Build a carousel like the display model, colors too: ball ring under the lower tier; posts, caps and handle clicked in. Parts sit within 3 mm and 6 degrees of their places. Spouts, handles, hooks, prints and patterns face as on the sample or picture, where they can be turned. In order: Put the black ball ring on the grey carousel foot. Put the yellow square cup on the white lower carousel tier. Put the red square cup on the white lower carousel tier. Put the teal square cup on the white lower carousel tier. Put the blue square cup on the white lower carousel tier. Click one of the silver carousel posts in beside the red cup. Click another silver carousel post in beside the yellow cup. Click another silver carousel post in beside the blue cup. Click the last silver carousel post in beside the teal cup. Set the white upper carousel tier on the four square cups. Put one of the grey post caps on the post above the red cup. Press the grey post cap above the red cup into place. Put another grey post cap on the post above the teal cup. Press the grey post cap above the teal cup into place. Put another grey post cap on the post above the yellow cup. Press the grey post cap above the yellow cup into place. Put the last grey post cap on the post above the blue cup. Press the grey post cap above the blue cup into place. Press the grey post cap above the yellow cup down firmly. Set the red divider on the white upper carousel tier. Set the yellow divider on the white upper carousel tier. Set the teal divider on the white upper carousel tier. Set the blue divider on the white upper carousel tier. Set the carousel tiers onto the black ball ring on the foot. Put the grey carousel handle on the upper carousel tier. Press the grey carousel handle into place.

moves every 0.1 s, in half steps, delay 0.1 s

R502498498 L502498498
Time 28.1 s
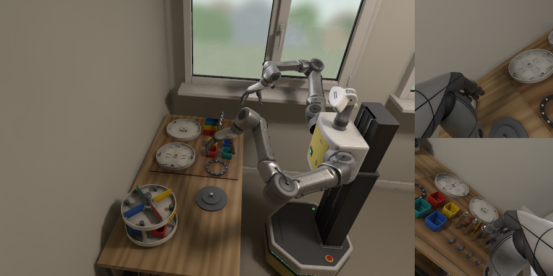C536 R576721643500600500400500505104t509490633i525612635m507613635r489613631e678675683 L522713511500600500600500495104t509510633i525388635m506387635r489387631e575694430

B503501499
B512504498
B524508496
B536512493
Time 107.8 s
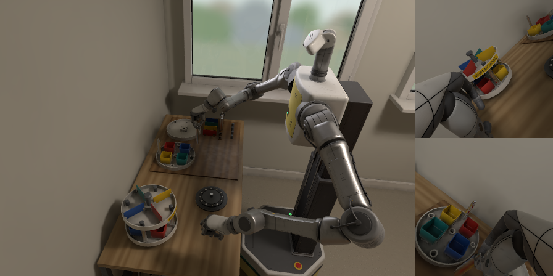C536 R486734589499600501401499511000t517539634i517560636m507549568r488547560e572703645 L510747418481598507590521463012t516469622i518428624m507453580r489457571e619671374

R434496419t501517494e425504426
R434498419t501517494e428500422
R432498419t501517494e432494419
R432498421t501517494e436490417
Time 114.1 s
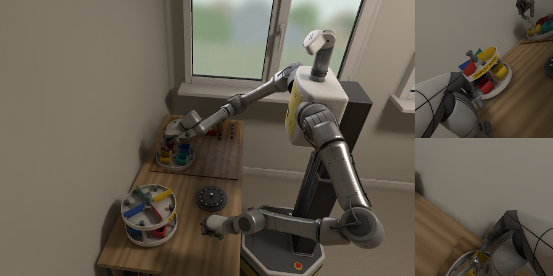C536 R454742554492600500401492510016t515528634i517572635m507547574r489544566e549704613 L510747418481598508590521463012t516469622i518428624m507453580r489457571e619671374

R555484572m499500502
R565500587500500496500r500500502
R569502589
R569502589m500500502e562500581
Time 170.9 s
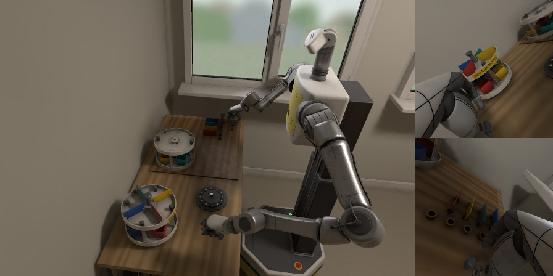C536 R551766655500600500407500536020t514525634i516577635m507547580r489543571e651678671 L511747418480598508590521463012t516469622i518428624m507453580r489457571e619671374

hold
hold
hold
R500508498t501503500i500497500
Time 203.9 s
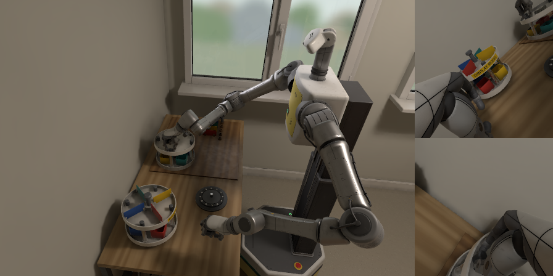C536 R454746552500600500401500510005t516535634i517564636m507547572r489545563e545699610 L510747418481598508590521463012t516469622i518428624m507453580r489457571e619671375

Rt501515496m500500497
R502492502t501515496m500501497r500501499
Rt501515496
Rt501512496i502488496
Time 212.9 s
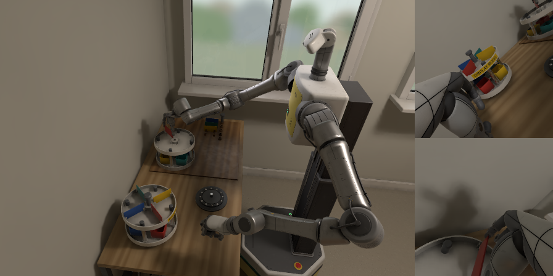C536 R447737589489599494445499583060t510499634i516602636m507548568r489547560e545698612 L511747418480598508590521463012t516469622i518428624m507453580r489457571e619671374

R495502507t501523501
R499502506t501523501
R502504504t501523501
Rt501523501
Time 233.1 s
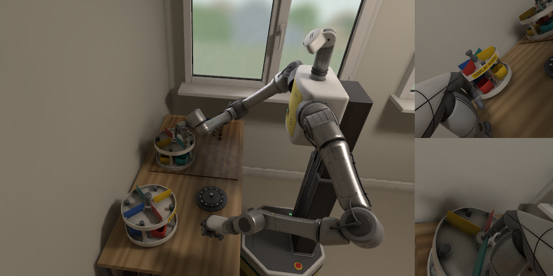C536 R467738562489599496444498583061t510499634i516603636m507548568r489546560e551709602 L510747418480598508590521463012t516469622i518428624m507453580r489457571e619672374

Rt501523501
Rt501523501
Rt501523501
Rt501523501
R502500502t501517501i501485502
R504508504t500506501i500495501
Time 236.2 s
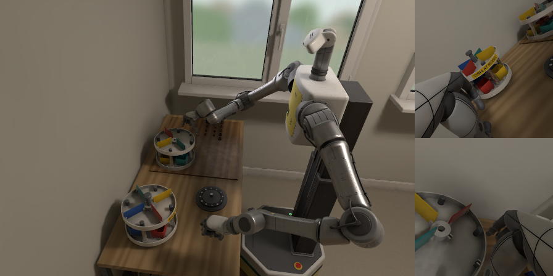C536 R480739594496600506426493567072t509491633i516611635m507547580r489543571e566708633 L511747418480598508590521463012t516469622i518428624m507453580r489457571e619671374

R541520596509480493500e562480581
R541520596511480495500e564476579
R541518596511480495500e565470575
R541518596509480495500e567464571
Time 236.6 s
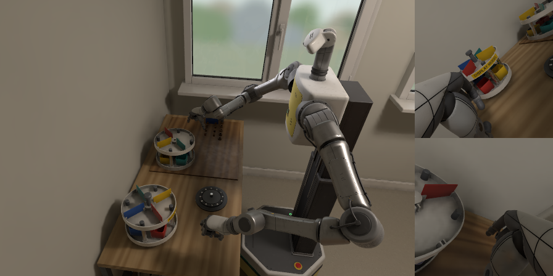C536 R489743615499599514416492554072t509491633i516611635m507547580r489543571e580703650 L511747418480598508590521463012t516469622i518428624m507453580r489457571e619671374

R541518596509480495500e566460567
R543518596511480495500e565458561
R543518594511482495500e563454555
R541518594509482493500
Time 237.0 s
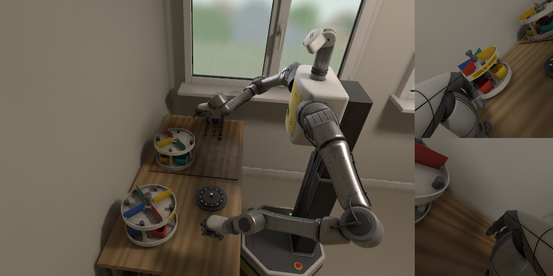C536 R498747635501598522409491541072t509491633i516611635m507547580r489543571e595693664 L511747418480598508590521463012t516469622i518428624m507453580r489457571e619671374

R541520594509480493500
R541518596509480495500
R543520596511480495500
R543522592511480495500e548448531
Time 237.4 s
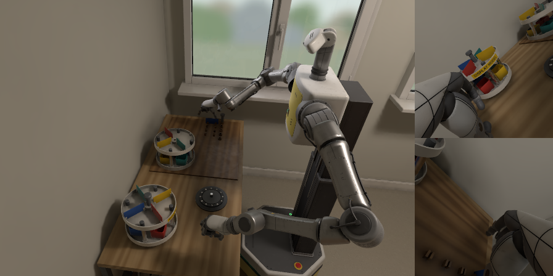C536 R507751656502595530404494526072t509491633i516611635m507547580r489543571e608683672 L511747418480598508590521463012t516469622i518428624m507453580r489457571e619671374

R538528584509482495500
R530536569508486497500
R519550538504492500500
R507556511
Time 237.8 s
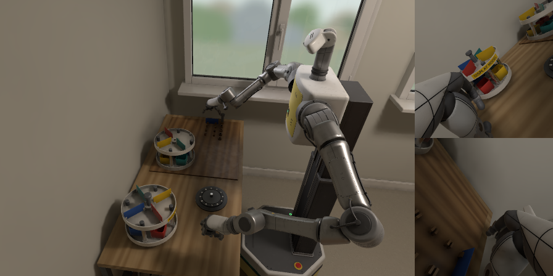C536 R513759670501594535401495515072t509491633i516611635m507547580r489543571e615679675 L511747418480598508590521463012t516469622i518428624m507453580r489457571e619671374

R502542498500500500500
R502522498
hold
hold
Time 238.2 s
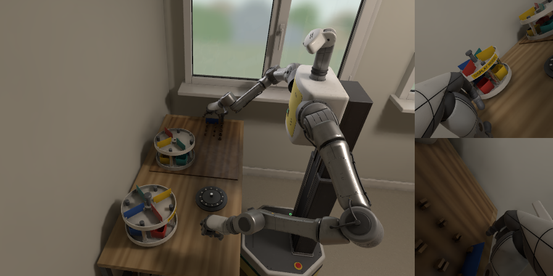C536 R513766670501594535401495515072t509491633i516611635m507547580r489543571e615683673 L510747418481598508590521463012t516469622i518428624m507453580r489457571e619671374

hold
hold
R499514506
R499526510500502500500
R501528512
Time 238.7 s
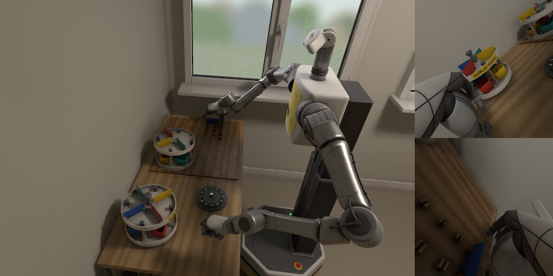C536 R513768671501594535401495515072t509491633i516611635m507547580r489543571e615685672 L511747418480598508590521463012t516469622i518428624m507453580r489457571e619672374

R501520512
R503512506
hold
R502498500
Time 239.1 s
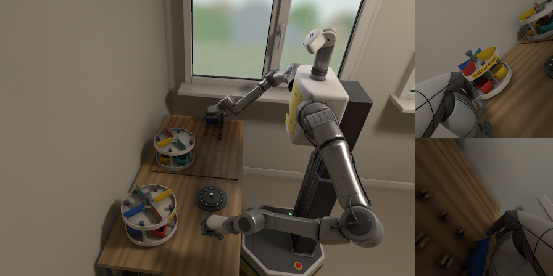C536 R513772673501594535401496516072t509491633i516611635m507547580r489543571e615687671 L511747418480598507590521463012t516469622i518428624m507453580r489457571e619672374

hold
Rt500504501i500496501
Rt501507501i500492501
hold
Rt501504500i500496500
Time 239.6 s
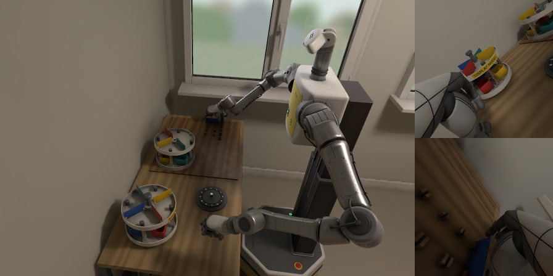C536 R513772673501594535401495516064t510496634i516605636m507547580r489543571e615687671 L511747418480598508590521463012t516469622i518428624m507453580r489457571e619672374

Ri500498501
Rt500511502i501489502m500500498r500501498
Rt500519502i501480502m500500496r500500497
Rt500522502i501478501r500500497
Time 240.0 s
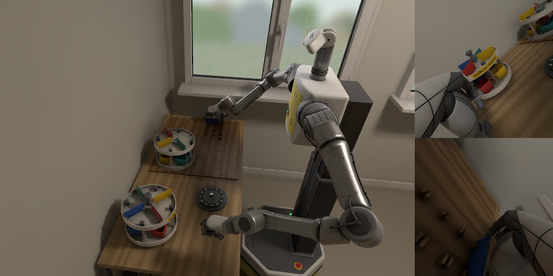C536 R513772673501594535401495516061t510498634i517603636m507547579r489544570e615687671 L511747418480598508590521463012t516469622i518428624m507453580r489457571e619672374

Rt500522501m500500497r500500497
Rt500522501m500500497r500500497
Rt500523501m500500497r500500497
Rt500522501m500500497r500501497
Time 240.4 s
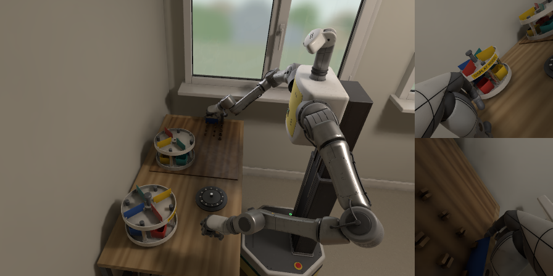C536 R513772673501594535401495516060t510498634i517601636m507547574r489543566e615687671 L511747418480598508590521463012t516469622i518428624m507453580r489457571e619672374

Rt500522501m500500497r500501497
R500496500t500522501m500500497r500501497
R490490501t500522501m500500497r500501497
R478482503t500522501m500500497
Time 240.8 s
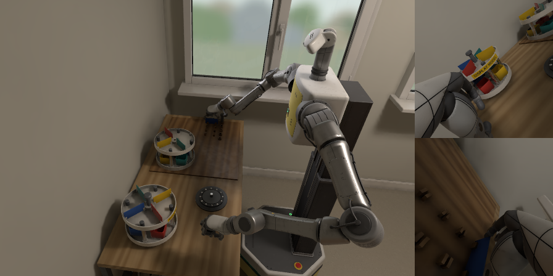C536 R512771673501594535401495516060t510498634i517602636m507547570r489545562e614687671 L511747418480598508590521463012t516469622i518428624m507453580r489457571e619672374

R470468503t500522501m500501498r500501498
R468458502t500522501m500501498r500502499e471474507
R477456493500498500500t500522501
R485458478500494500500t500522501
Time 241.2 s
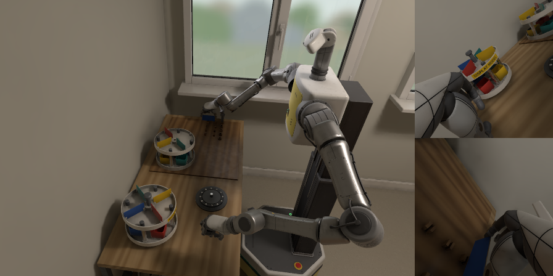C536 R506764673501594535401495515061t510498634i517602636m507548568r489547560e609683672 L510747418481598507590521463012t516469622i518428624m507453580r489457571e619671374

R482458450500486500500t500522501
R471458423500480500500t500522501
R467460409500478500500t500522501
R465460409500478500500t500522501
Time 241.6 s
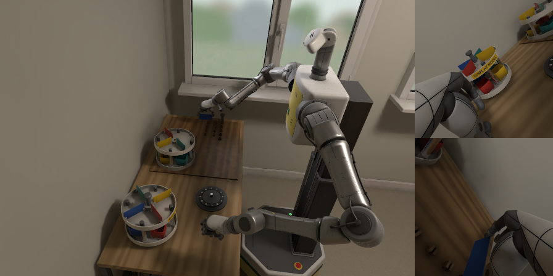C536 R500755659497594535400495503061t510498634i517602636m507548567r489547560e604681672 L511747418480598507590521463012t516469622i518428624m507453580r489457571e619671374

R467458409500478500500t500522501e457494493
R468458411498478500500t500522501e455492493
R468458411498476500500t501522501e452496489
R467460409498476500500t501522501e450498486
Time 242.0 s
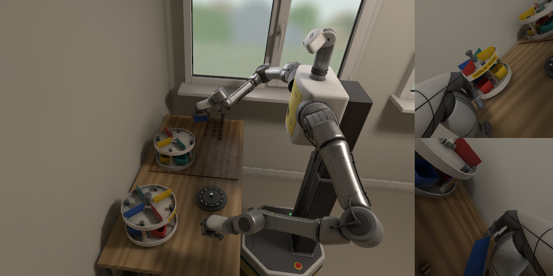C536 R492747639491594534401495486061t510498634i517602636m507548567r489547560e595680671 L510747418480598508590521463012t516469622i518428624m507453580r489457571e619672374

R467458409500478500500t501522501
R468458411500478500500t501522501
R467458409500476500500t501522501
R466460411498476500500t501522501
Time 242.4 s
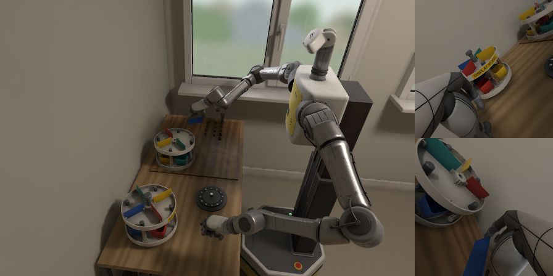C536 R484738620485593532405495469060t510499634i517602636m507548567r489547560e584680667 L510747418480598507590521463012t516469622i518428624m507453580r489457571e619671374

R465470409498478500500t501522501
R465480407498478500500t501522501
R465488405500476500500t501522501e435502459
R467494405500476500500t501522501
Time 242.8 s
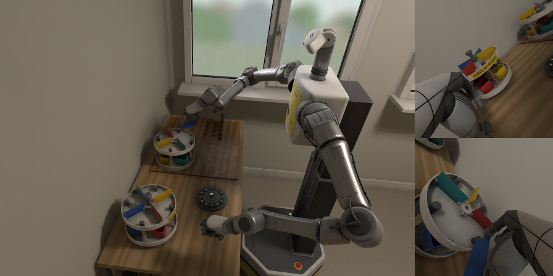C536 R476734599480594529412496453060t510499634i517602636m507548567r489547560e570681659 L510747418480598507590521463012t516469622i518428624m507453580r489457571e619671374

R471498421498478500500t501522501
R479504438498484500500t501522501
R490510467498492502500t501522501
R499514490t501522501
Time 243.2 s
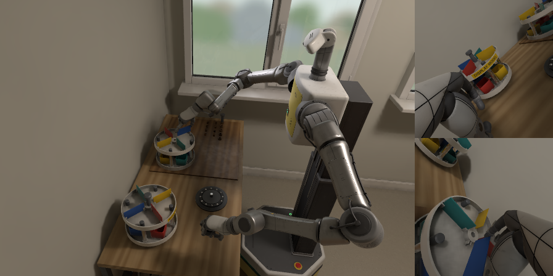C536 R470735585477594526418496443060t510499634i517602636m507548567r489547560e562683652 L510747418481598508590521463012t516469622i518428624m507453580r489457571e619671374

R502510504t501522501
Rt501522501
R502498502500498500500t501522501
Rt501522501
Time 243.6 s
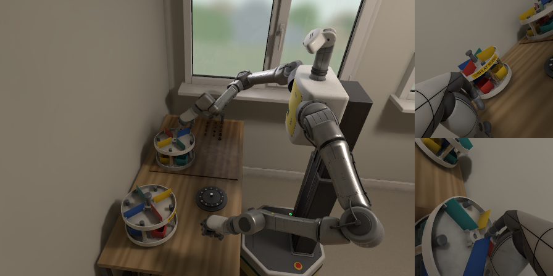C536 R470736586476594526418495443060t510499634i517602636m507548567r489547560e563684652 L511747418480598508590521463012t516469622i518428624m507453580r489457571e619671374

R502498502500500500500t501522501
Rt501522501
R502502502t501522501
R500506502500502500500t501522501
R500508502t501522501
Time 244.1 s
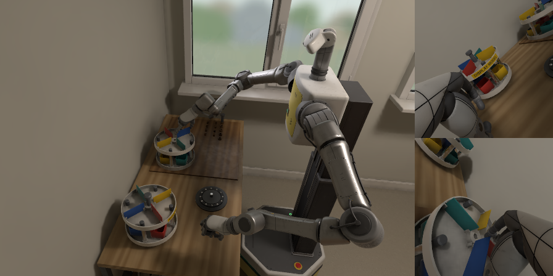C536 R470737586477594526418495443060t510499634i517602636m507548567r489547560e563684651 L510747418480598508590521463012t516469622i518428624m507453580r489457571e619671374

R502506502t501522501i500479501
R506504503t501522501
R510502503t501522501
R511502505t501522501
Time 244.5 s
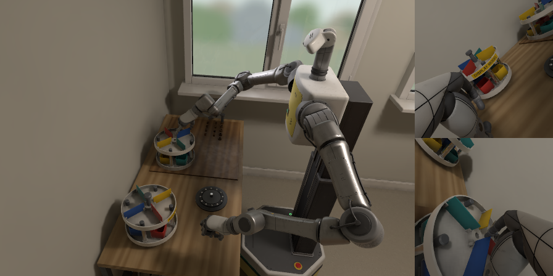C536 R470738586477594526418495444060t510499634i516602636m507548567r489547560e563685651 L510747418480598508590521463012t516469622i518428624m507453580r489457571e619671374

R509502505t502522501
Rt501522501
R502502504t501522501
Rt501522501
